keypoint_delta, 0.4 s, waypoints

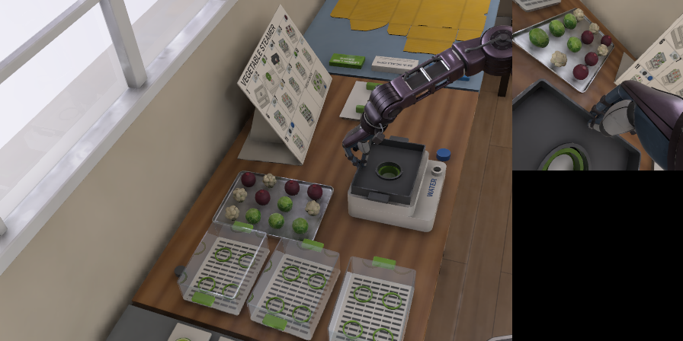R 140 964 1039, 19 98 -9, -89 21 41, 0, tips 12 34 104, 19 44 105, 5 45 105, -8 35 47, -18 36 43. Base. Camera 1057, -9 67 73, 99 13 0

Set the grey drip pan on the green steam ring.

R501488505505499496494502502t501495500i500506500m501505500r500499500l500500500
